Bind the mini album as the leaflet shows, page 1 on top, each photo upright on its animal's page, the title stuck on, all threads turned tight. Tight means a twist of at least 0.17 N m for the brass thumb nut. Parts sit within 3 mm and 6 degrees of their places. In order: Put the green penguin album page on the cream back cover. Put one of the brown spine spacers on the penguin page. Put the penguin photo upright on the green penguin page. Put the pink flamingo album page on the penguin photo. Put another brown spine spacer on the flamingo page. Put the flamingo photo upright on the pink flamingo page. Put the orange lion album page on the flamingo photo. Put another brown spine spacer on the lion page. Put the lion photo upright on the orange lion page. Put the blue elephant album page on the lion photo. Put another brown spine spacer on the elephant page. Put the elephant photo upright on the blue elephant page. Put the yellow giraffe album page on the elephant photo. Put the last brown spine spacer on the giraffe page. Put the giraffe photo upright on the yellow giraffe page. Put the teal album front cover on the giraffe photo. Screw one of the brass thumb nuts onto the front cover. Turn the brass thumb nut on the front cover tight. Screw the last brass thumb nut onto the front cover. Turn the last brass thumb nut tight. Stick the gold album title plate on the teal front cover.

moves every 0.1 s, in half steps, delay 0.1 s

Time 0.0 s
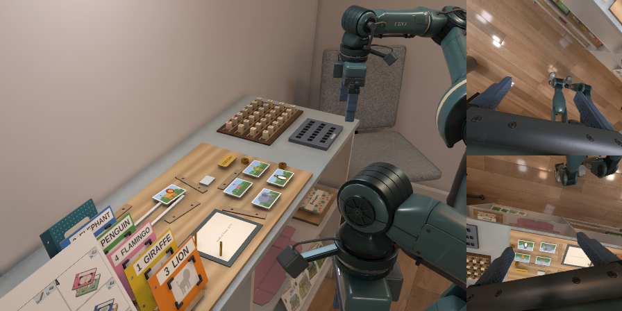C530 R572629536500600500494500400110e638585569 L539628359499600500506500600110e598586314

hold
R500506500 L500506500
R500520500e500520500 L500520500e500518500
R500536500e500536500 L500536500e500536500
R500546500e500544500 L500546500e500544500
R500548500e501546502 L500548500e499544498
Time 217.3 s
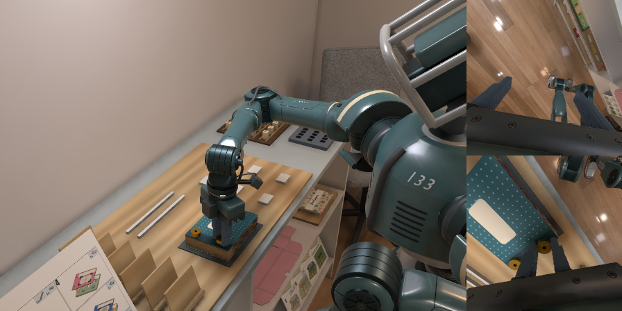C530 R497691485500600500561500420024e521636556 L535642344499600500472500596110e606600320

hold
R502504499
hold
R500500500500500500500
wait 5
R500500500498524499500
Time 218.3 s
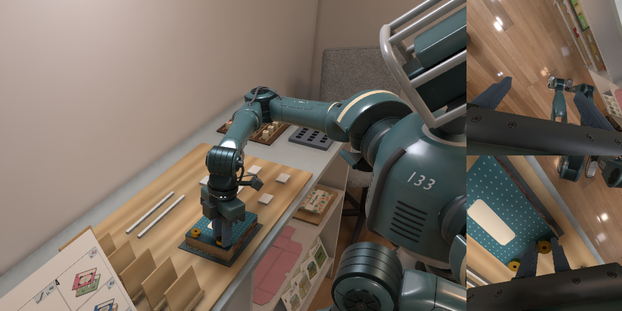C530 R497692485499600501561501420024e522636556 L535642344499600500472500596110e606600320

R500500500498552499500
R500500500499582498500
R500500500499604498500
R500500500499612498500
R500500500500614500500
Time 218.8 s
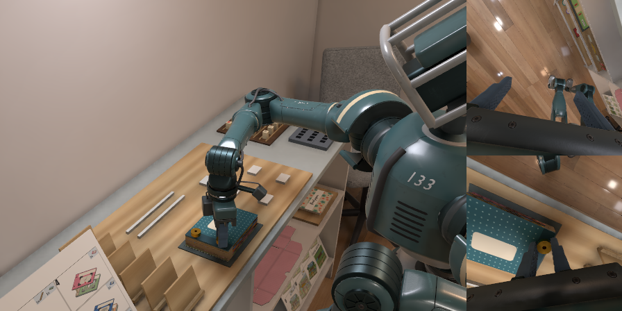C530 R497692485500600500506500400024e522637556 L535643344499600500472500596110e606600320

R500500500500614500500
R500500500500614500500e500500500
R500500500500614500500
R500500500500616500500
R500500500500614500500
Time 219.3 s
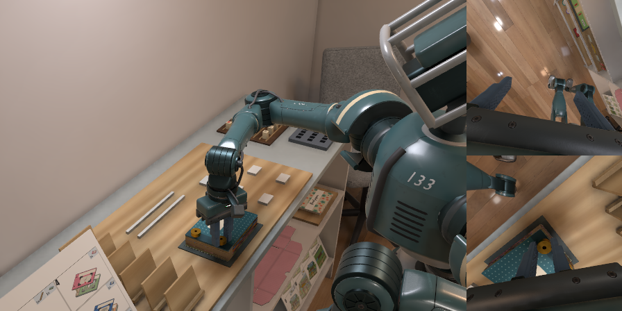C530 R497692485500600500414500448024e522638556 L535642344499600500472500596110e606600320

R500500500500614500500
R500500500500614500500
R500500500500614500500
R500500500500614500500e500500500
R501500502499616498500
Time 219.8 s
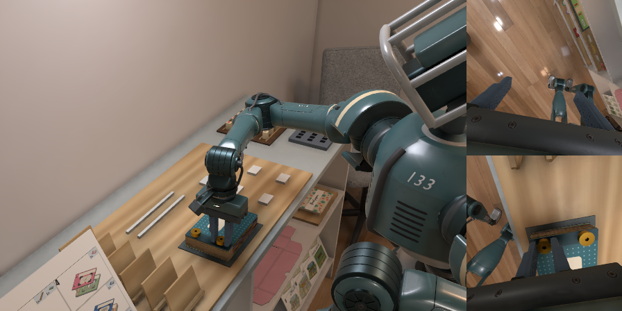C530 R497692485500600500415500552024e522641555 L535642344499600500472500596110e606600320

R501500502499614498500
R501500502500614500500
R501500502500616500500
R501500502499614498500
R501500502499614498500e500500500
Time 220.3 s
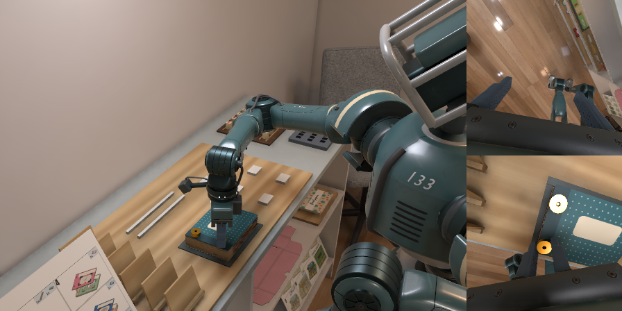C530 R497692485500600500508500600024e523642555 L535643344499600500472500596110e606600320

R501500502499614498500
R500500500500614500500
R500500500500610500500
R500500500500590500500
R500500500500564500500
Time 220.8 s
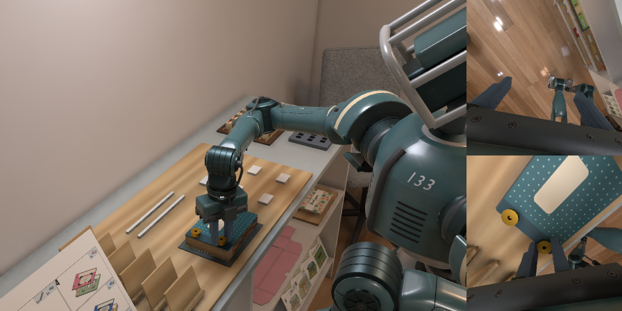C530 R497692485500600500592500540024e523643556 L535642344499600500472500596110e606600320

R500500500500536500500
hold
hold
R500500500500500500510
R500500500500500500508
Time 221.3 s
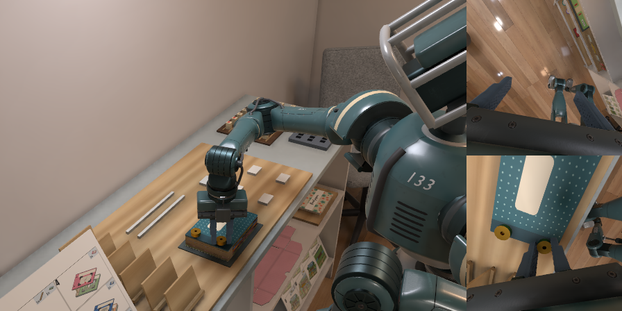C530 R497692485500600500600500510024e523644555 L535642344499600500472500596110e606600320

hold
hold
R500500500500496500500
R500500500500476500500
R500500500500450500500
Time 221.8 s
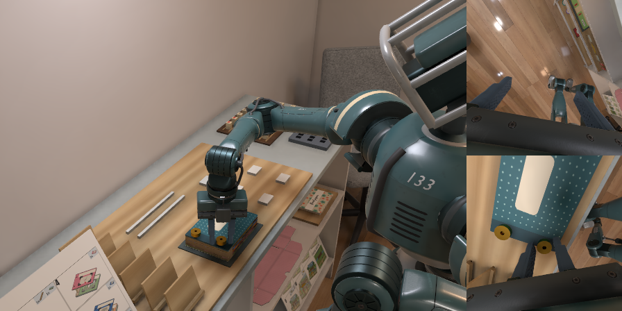C530 R497692485500600500599500511032e523644555 L535642344499600500472500596110e606600320

R499500498500422500500
R500500500500400500500
R502500499500392500500e498490501
R502500499500388500500
R500500500500388500500
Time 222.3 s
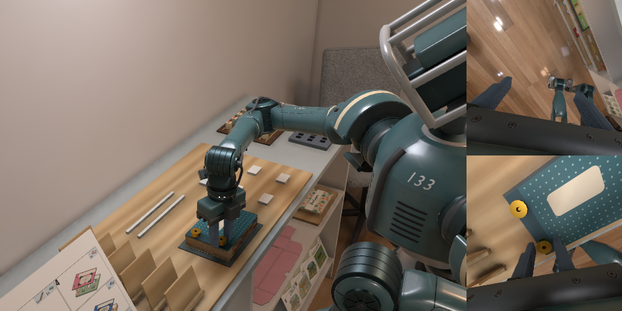C530 R497692485500600500564500577032e523643555 L535642344499600500472500596110e606600320

R500500500500388500500
R500500500500390500500
R500500500498390501500
R500500500498388501500
R500500500501388502500e499490502
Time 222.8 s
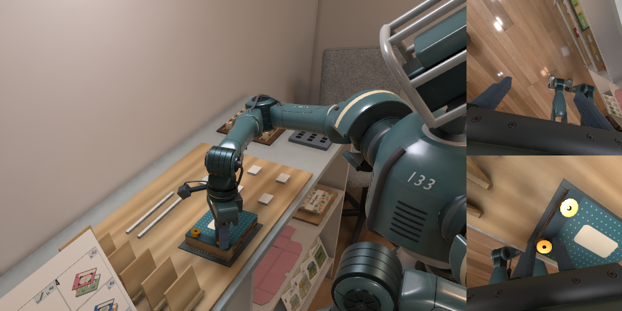C530 R497692485500600500463500593032e523641556 L535643344499600500472500596110e606600320

R500500500501388502500
R500500500500390500500
R500500500500390500500
R500500500500388500500
R500500500500388500500
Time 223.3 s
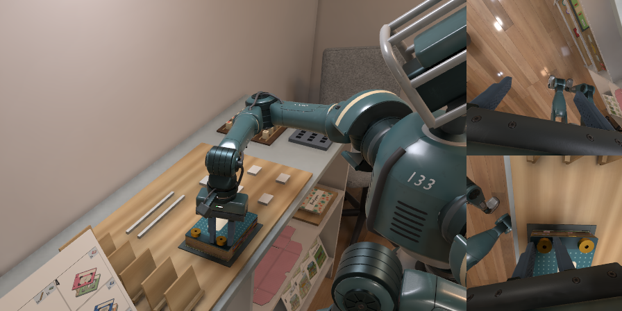C530 R497692485500600500401500513032e522640556 L535642344499600500472500596110e606600320

R500500500500390500500
R500500500500388500500e499488502
R500500500500388500500
R500498500500390500500
R500500500500388500500
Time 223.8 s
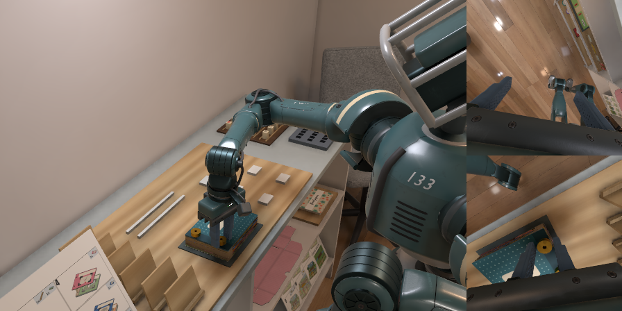C530 R497692485500600500441500419032e522638556 L535642344499600500472500596110e606600320

R500500500500388500500
R500500500500388500500
R500500500500390500500
R500500500500394500500
R500500500500412500500
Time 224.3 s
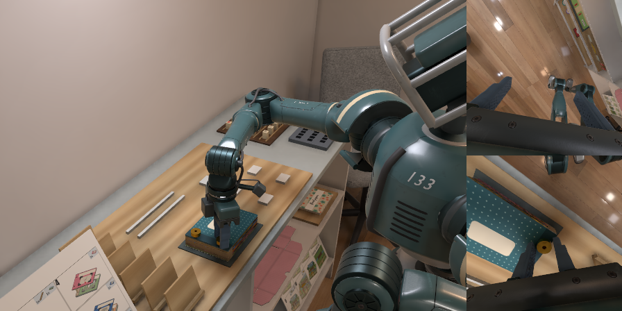C530 R497692485500600500543500410032e522637556 L535642344499600500472500596110e606600320

R500500500500436500468
R500500500500466500500
hold
hold
R500500500500504500500
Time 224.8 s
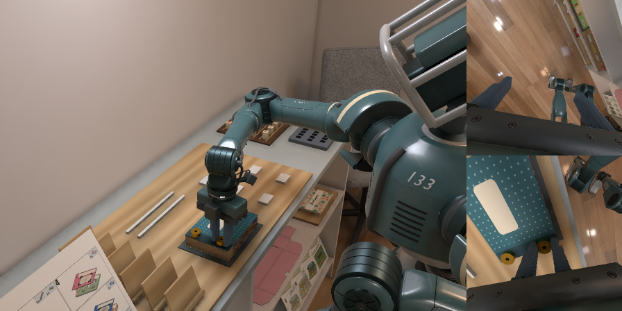C530 R497692485500600500581500441024e522637556 L535642344499600500472500596110e606600320

R500500500500524500500e498492499
R500500500500550500500
R500500500500578500500
R500500500500600500500
R500500500500608500500
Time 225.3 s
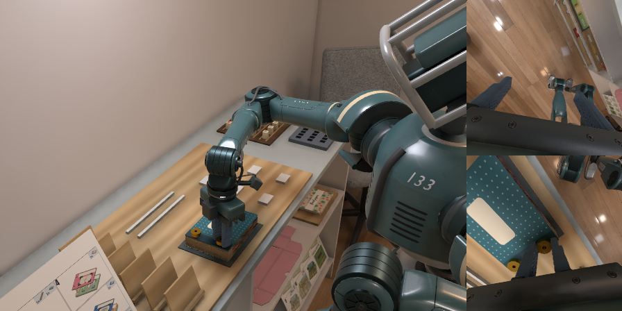C530 R497692485500600500555500416024e522636556 L535643344499600500472500596110e606600320

R500500500500610500500
R500500500500612500500
R500500500500612500500
R500500500499612498500
R500500500499612498500
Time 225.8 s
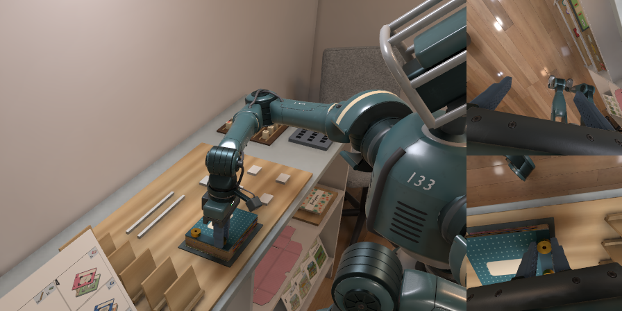C530 R497692485500600500454500411024e522638556 L535642344499600500472500596110e606600320

R501500502500612500500e500496500
R501500502500612500500
R501500502500612500500
R501500502501610498500
R501500502499610498500
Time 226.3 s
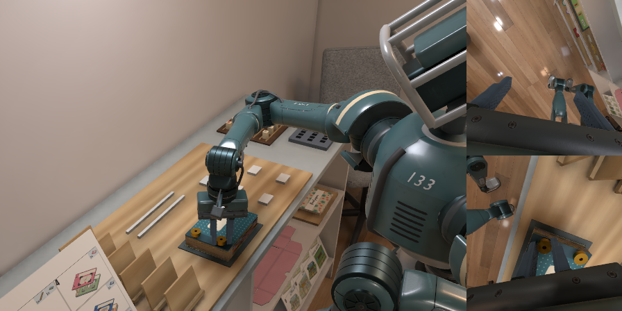C530 R497692485499600500400499498024e522639556 L535643344499600500472500596110e606600320

R501500502500612500500
R501500502499612498500
R501500502499612498500
R502500501499612498500
R502502501499612498500e500498500
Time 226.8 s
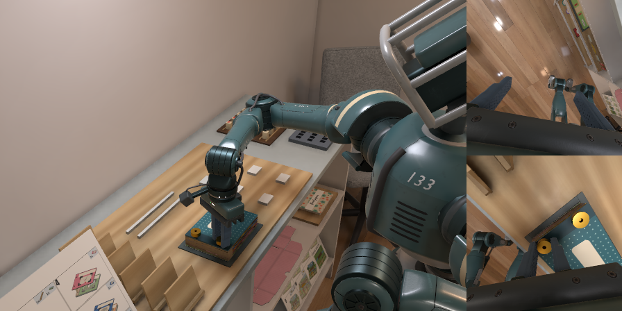C530 R497692485500600500450500587024e523641556 L535643344499600500472500596110e606600320

R502502499499612498500
R502500499499612498500
R502500499499610498500
R502500499499610498500
R502500499500612500500
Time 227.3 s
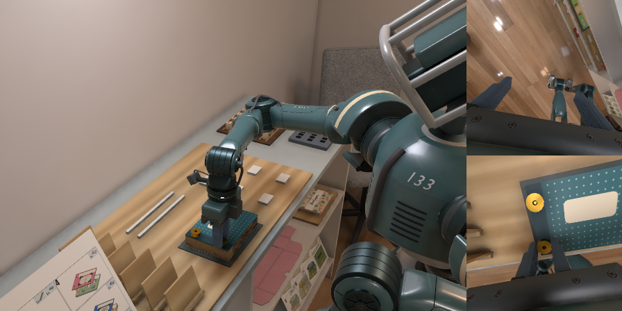C530 R497693485500600500552500586024e523642555 L535643344499600500472500596110e606600320

R500500500500608500500
R500500500500588500500
R500500500500564500500
R500500500500534500500
hold
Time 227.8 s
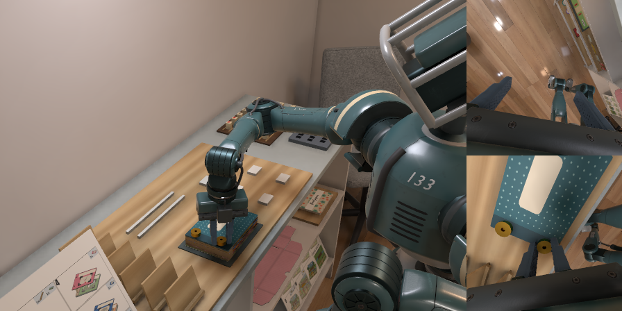C530 R497693485500600500599500514024e523644555 L535642344499600500472500596110e606600320

hold
R500500500500500500510
R500500500500500500508
hold
hold
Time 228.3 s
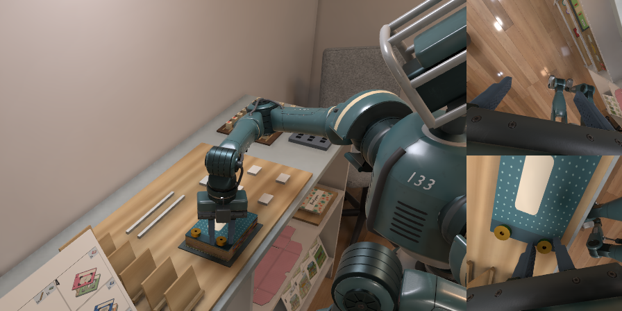C530 R497693485500600500600500510033e523644555 L535642344499600500472500596110e606600320

R500500500500496500500
R500500500500476500500
R500500500500452500500
R500500500500422500500
R500500500500400500500e499488502
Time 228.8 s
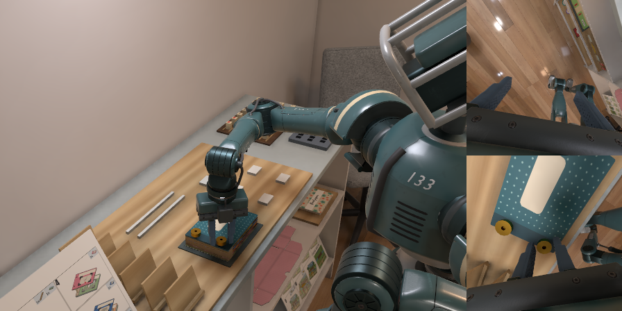C530 R497693485500600500596500528032e523644555 L535642344499600500472500596110e606600320

R500500500500392500500
R500500500500388500500
R500500500500388500500
R500500500500388500500
R500500500500388500500
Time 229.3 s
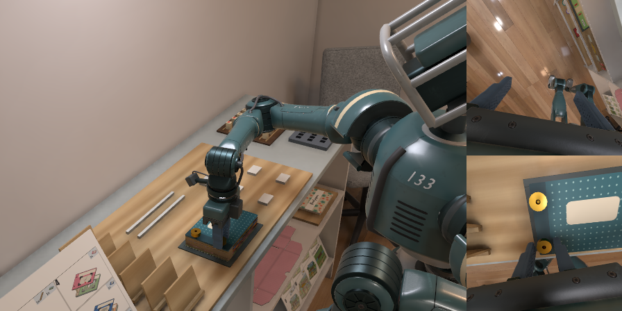C530 R497693485500600500526500596032e523642555 L535643344499600500472500596110e606600320

R500500500500390500500
R500500500500390500500
R500500500500388500500
R500500500500388500500e499490502
R500500500500388500500
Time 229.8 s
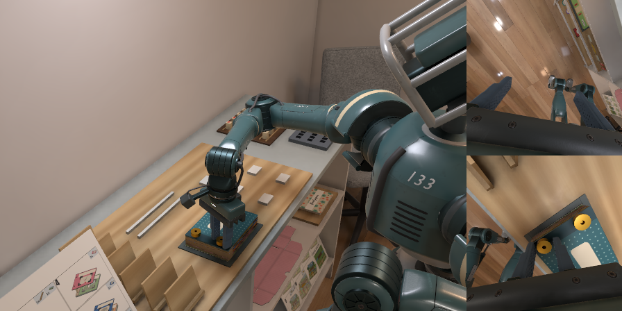C530 R497693485500600500428500569032e522641555 L535642344499600500472500596110e606600320

R500500500500388500500
R500500500500390500500
R500500500500390500500
R500500500500388500500
R500500500500388500500
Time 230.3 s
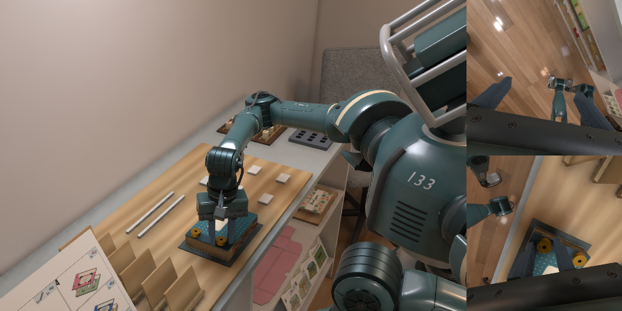C530 R497693485500600500404500471032e522639556 L535642344499600500472500596110e606600320

R500500500500390500500e498488501
R500498500500388500500
R500500500500388500500
R500500500500388500500
R500500500500388500500
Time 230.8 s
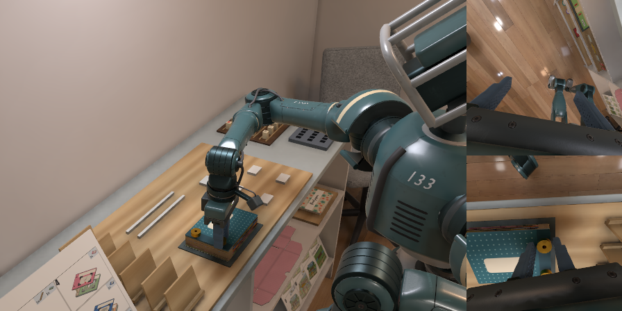C530 R497693485500600500480500402032e522637556 L535642344499600500472500596110e606600320

R500500500500390500500
R500500500500394500500
R500500500500412500500
R500500500500436500468
R500500500500466500500
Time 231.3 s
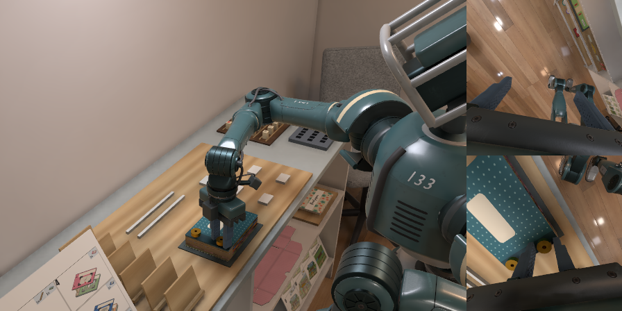C530 R497693485500600500571500430032e522637556 L535642344499600500472500596110e606600320

hold
hold
R500500500500504500500
R500500500500524500500
R500500500500550500500
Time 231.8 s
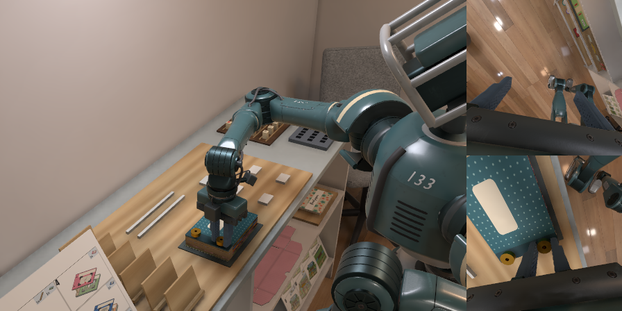C530 R497693485500600500580500441024e522637556 L535642344499600500472500596110e606600320

R500500500500578500500e497494497
R500500500502600499500
R500500500502610499500
R500500500500612500500
R500500500500612500500
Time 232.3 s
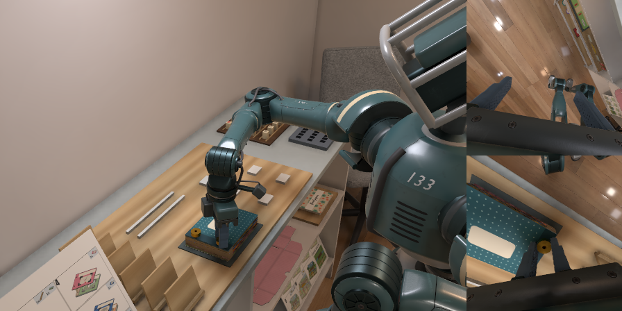C530 R497693485500600500516500401024e522637556 L535642344499600500472500596110e606600320

R500500500500612500500
R500500500500612500500
R500500500500612500500
R500500500499610498500
R500500500499612498500
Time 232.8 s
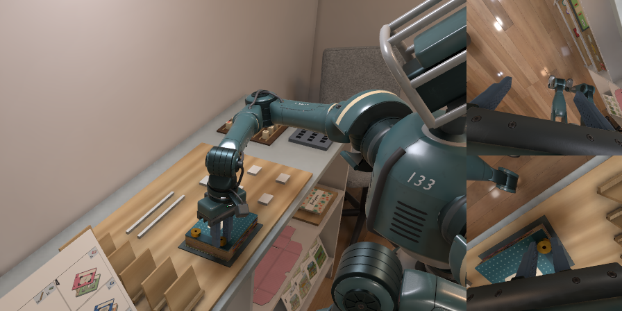C530 R497693485500600500421500439024e522639556 L535642344499600500472500596110e606600320

R500500500500612500500e500500500
R500500500500610500500
R500500500499612498500
R500500500499612498500
R500500500499612498500
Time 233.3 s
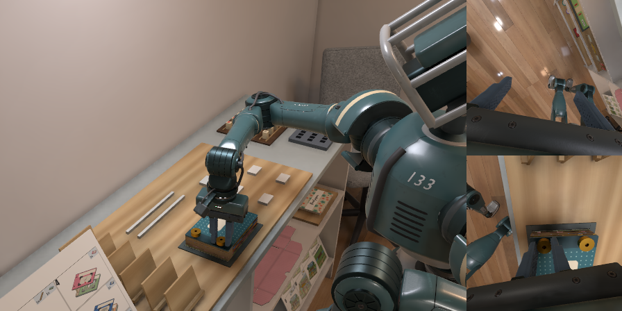C530 R497693485500600500408500540024e522640556 L535642344499600500472500596110e606600320

R500500500499612498500
R500500500500612500500
R500500500500612500500e501500502
R500500500498612499500
R500500500498612499500
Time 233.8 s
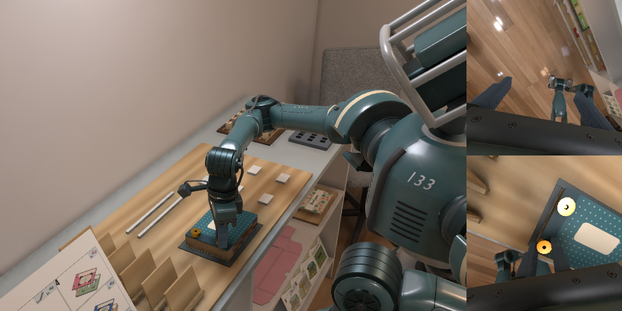C530 R497693485500600501491499600024e522642555 L535643344499600500472500596110e606600320

R502500499500610500500
R500500500500610500500
R500500500500612500500
R500500500500608500500
R500500500500588500500e501498502
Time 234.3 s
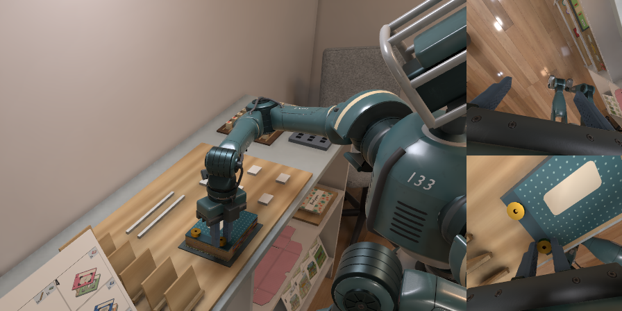C530 R497693485500600500583500556024e523644555 L535642344499600500472500596110e606600320

R500500500500562500500
R500500500500534500500
hold
hold
R500500500500500500510
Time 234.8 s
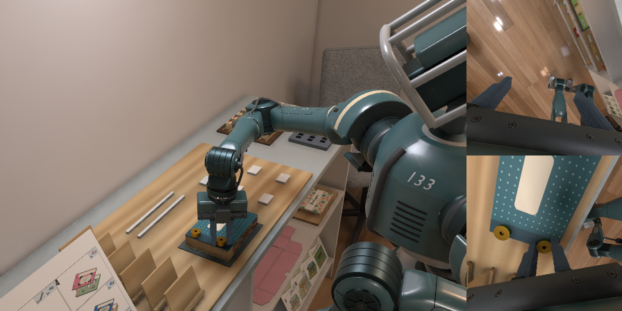C530 R497693485500600500600500509024e523644555 L535642344499600500472500596110e606600320

R500500500500500500508
hold
hold
R500500500500496500500
R500500500500476500500
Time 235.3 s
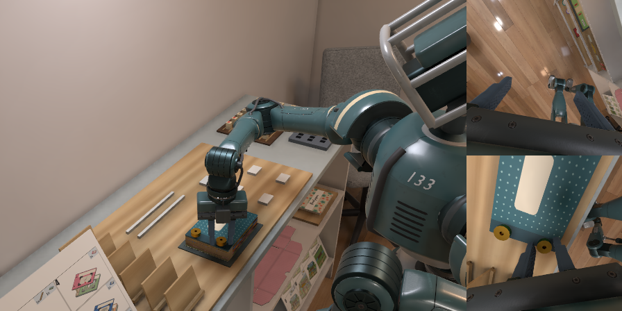C530 R497693485500600500600500509032e523644555 L535642344499600500472500596110e606600320

R500500500500452500500
R500500500500422500500
R500500500500400500500
R500500500500390500500
R500500500498388501500
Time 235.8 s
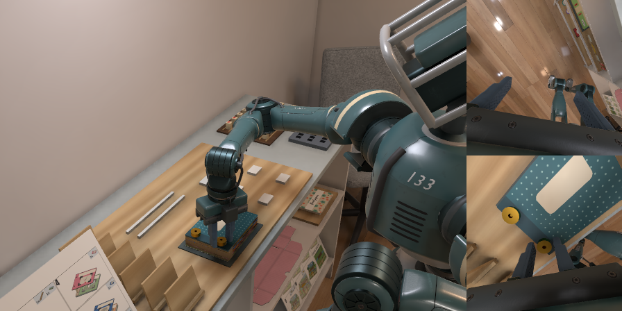C530 R497693485500600500579500561032e523643555 L535642344499600500472500596110e606600320

R500500500498388501500
R500500500500388500500
R500500500500388500500
R500500500500390500500e499490502
R500500500501390502500
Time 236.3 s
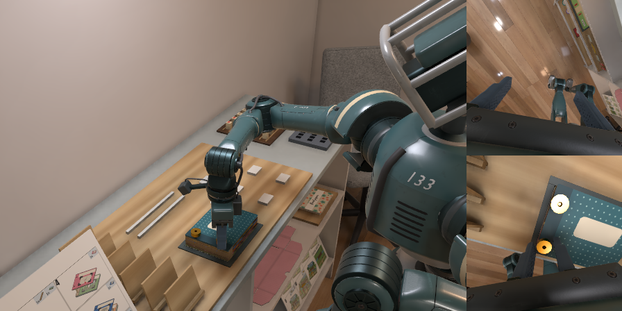C530 R497693485500600500484500599032e523642555 L535642344499600500472500596110e606600320

R500500500501388502500
R500500500500388500500
R500500500500388500500
R500500500500388500500
R500500500500390500500
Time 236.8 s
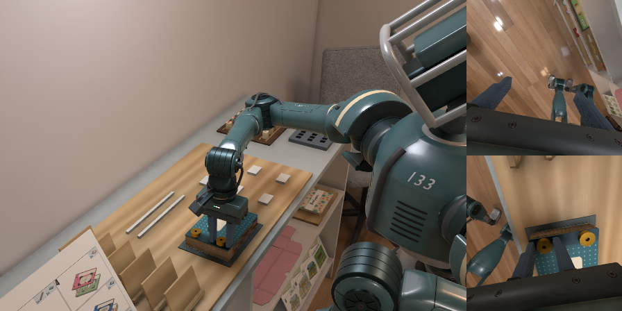C530 R497693485500600500406500533032e522640556 L535642344499600500472500596110e606600320

R500500500500390500500e499488502
R500500500500388500500
R500498500500388500500
R500500500500388500500
R500500500500388500500
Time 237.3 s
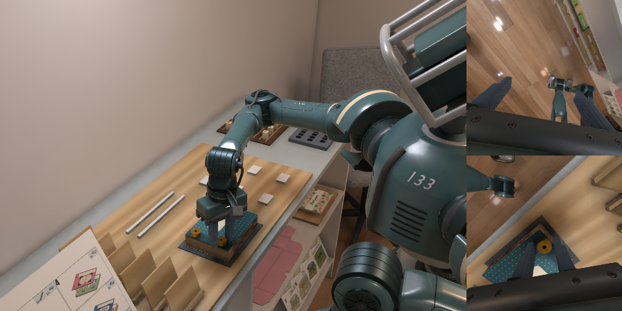C530 R497693485500600500425500433032e522638556 L535642344499600500472500596110e606600320

R500500500500388500500
R500500500500390500500
R500500500500390500500
R500500500500388500500
R500500500500392500500e498490501
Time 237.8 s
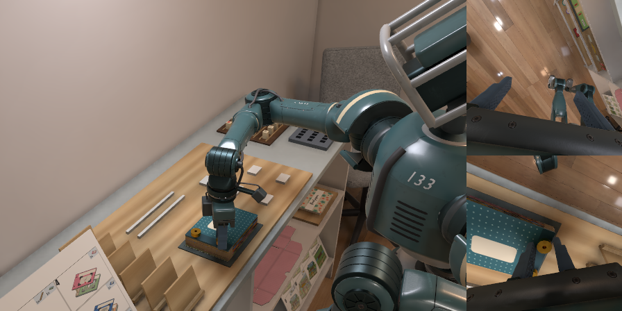C530 R497693485500600500522500403032e522637556 L535642344499600500472500596110e606600320

R500500500500412500500
R500500500500438500468
R500500500500468500500
R500500500500490500500
hold
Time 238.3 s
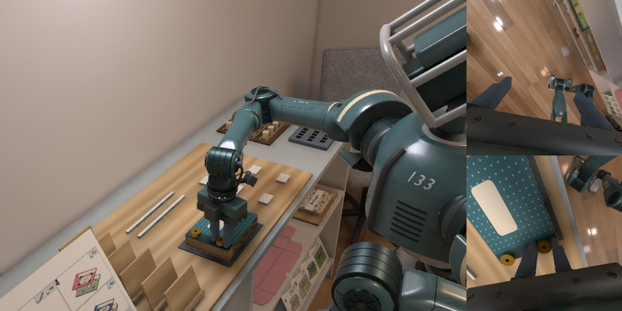C530 R497693485500600500580500441024e522636556 L535642344499600500472500596110e606600320

R500500500500504500500
R500500500500524500500
R500500500500550500500
R500500500500578500500
R500500500500600500500
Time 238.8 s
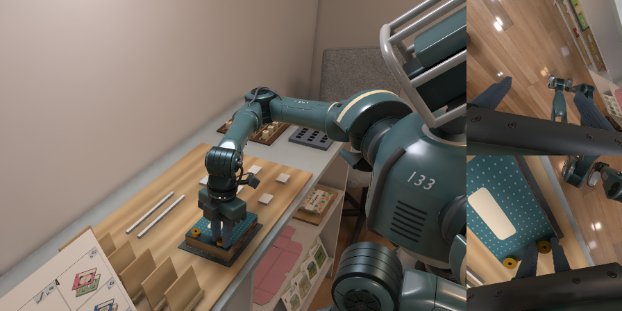C530 R497693485500600500568500427023e522636556 L535642344499600500472500596110e606600320

R500500500500610500500
R500500500500610500500
R500500500500610500500e501500502
R500500500500612500500
R500500500499612498500
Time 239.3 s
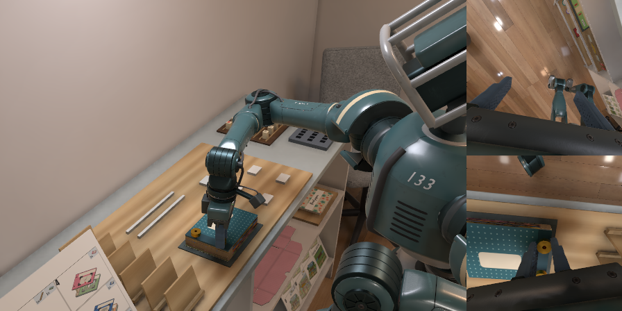C530 R497693485500600500474500404023e522638556 L535643344499600500472500596110e606600320

R500500500499612498500
R500500500500612500500
R501500502500610500500
R501500502499612498500e499498498
R500500500499612498500
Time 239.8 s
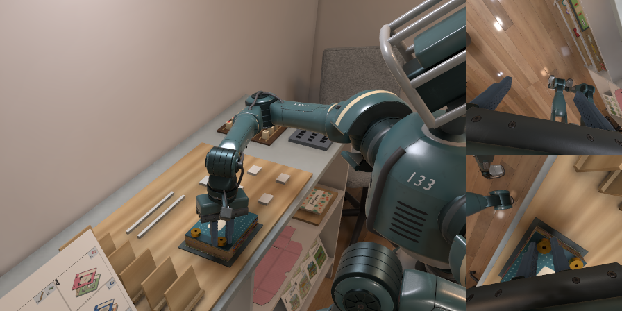C530 R497693485500600500403500477023e522640556 L535642344499600500472500596110e606600320

R500500500499612498500
R500500500499612498500
R500500500499612498500
R500500500499612498500
R500500500499610498500
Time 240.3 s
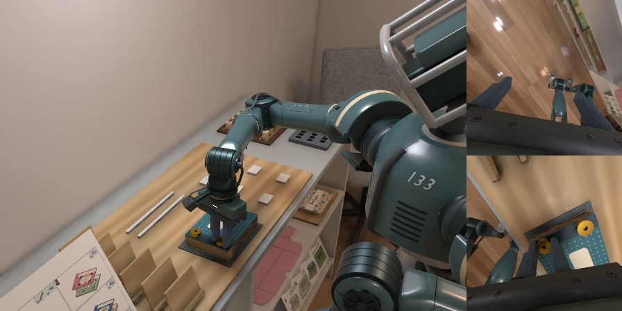C530 R497693485500600500433500574023e522641556 L535642344499600500472500596110e606600320

R502500499500610500500
R502500499500612500500e501500502
R500500500498612499500
R500500500498612499500
R500500500500612500500
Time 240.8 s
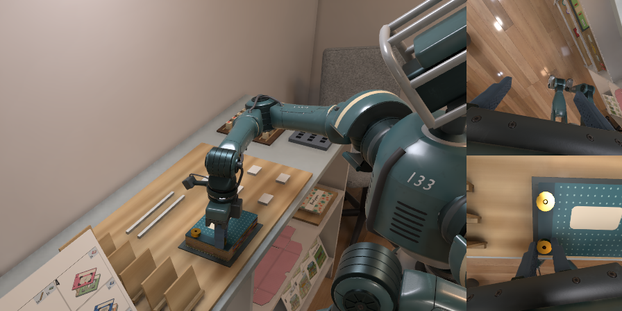C530 R497693485500600500533500594023e522642555 L535643344499600500472500596110e606600320

R500500500500610500500
R500500500500606500500
R500500500500588500500
R500500500500564500500
R500500500500534500500
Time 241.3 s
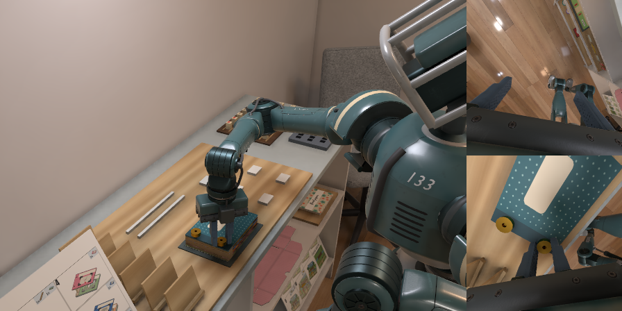C530 R497693485500600500597500524023e523644555 L535642344499600500472500596110e606600320

hold
hold
R500500500500500500510
R500500500500500500508
hold
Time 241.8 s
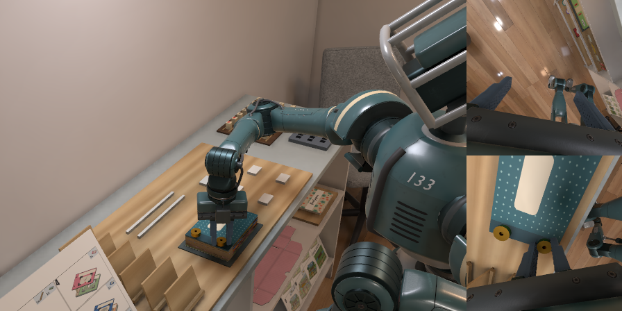C530 R497693485500600500600500509024e523645555 L535642344499600500472500596110e606600320

hold
R500500500500496500500
R500500500500476500500
R500500500500452500500
R500500500500422500500e499488502
